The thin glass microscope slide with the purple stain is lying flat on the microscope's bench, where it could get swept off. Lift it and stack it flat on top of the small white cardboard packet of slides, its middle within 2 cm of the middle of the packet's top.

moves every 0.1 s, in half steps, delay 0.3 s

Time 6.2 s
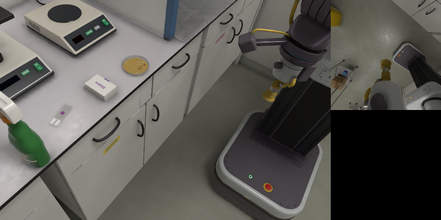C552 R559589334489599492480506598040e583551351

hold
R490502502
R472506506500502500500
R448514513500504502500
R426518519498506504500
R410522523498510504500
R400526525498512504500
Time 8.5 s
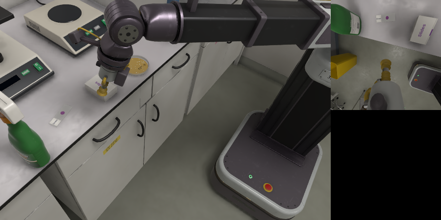C552 R468620356469595491518515597040e507577368

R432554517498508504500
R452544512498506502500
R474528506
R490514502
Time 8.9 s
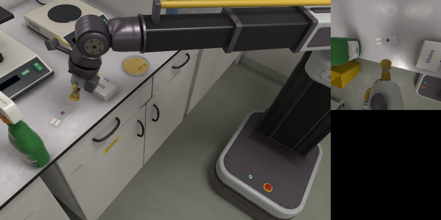C552 R449633361465593491525518595040e492588371

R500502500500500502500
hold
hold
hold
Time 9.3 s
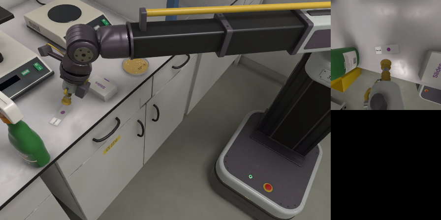C552 R447636361464593491526519595040e489591372

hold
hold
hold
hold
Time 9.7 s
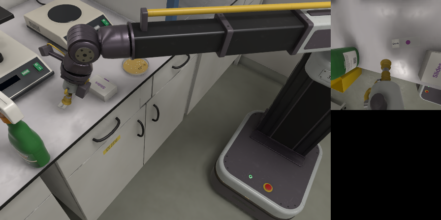C552 R447635361464593491526519595040e489591372

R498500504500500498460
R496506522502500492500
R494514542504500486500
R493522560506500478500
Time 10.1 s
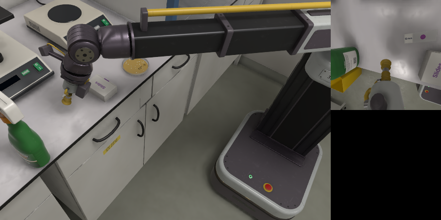C552 R447635362464593491526518595040e489591372

R491524568506500470500
R489526570508500468500
R491530566508500468500
R495536552506500474500
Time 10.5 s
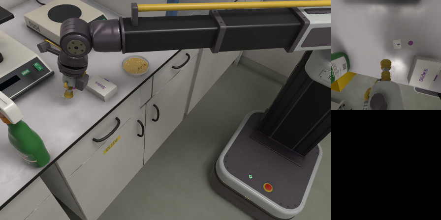C552 R445640375482598495528510595000e480593380

R496538538504500480500
R498530518504500490500
R498522506
R500516500
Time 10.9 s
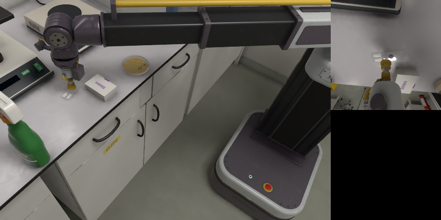C552 R444648385499600499529501596000e470598389

R500512500
R500510500
R500510500
hold
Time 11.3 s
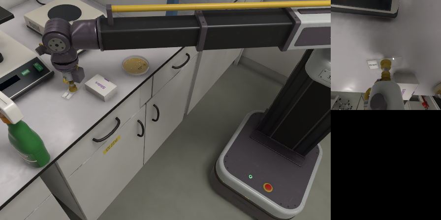C552 R444650385499600500529500596000e469601389

hold
R500502500
R500492500500500498500
R500474500
R502454500498500504500
R508440500498500514500
R516432500496500522500
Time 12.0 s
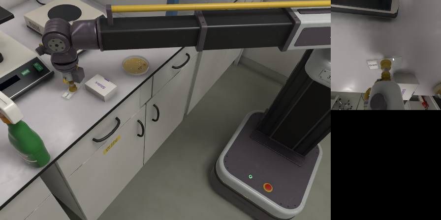C552 R444648385500600500529500596000e468599389

R530438500496500528500
R542448502494500532500
R558468499494500532500
R566484499496500528500
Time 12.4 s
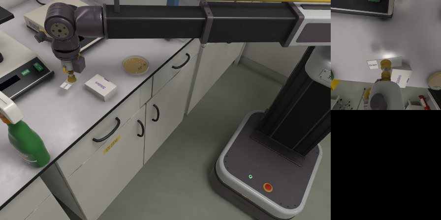C552 R447634385486599498529506596000e479587390

R562496499498500518500
R548504502
R524504500
hold
